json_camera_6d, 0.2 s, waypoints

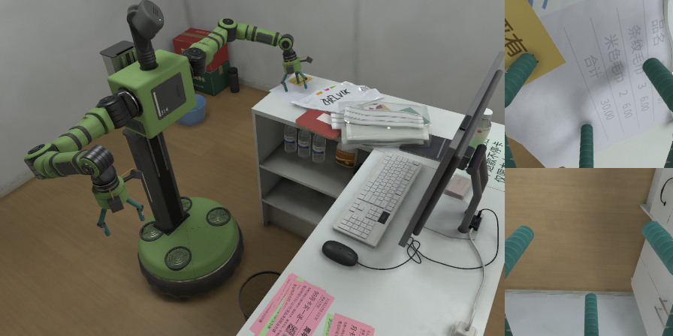R -374 153 1143, 8 75 66, 100 -5 -6, 102. L 220 -395 1943, 27 82 50, 69 20 -69, 100. Camera 1858, -7 -75 -66
{"right": {"position": [-0.374, 0.153, 1.143], "rotation": [0.014, -0.661, 0.750, 0.997, -0.047, -0.061], "gripper": 0.102}, "left": {"position": [0.220, -0.395, 1.943], "rotation": [0.668, -0.537, 0.515, 0.693, 0.197, -0.693], "gripper": 0.100}}

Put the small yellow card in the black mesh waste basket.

{"right": {"position": [-0.373, 0.153, 1.142], "rotation": [0.014, -0.661, 0.751, 0.997, -0.047, -0.060], "gripper": 0.102}, "left": {"position": [0.233, -0.394, 1.948], "rotation": [0.668, -0.540, 0.512, 0.693, 0.200, -0.692], "gripper": 0.100}}
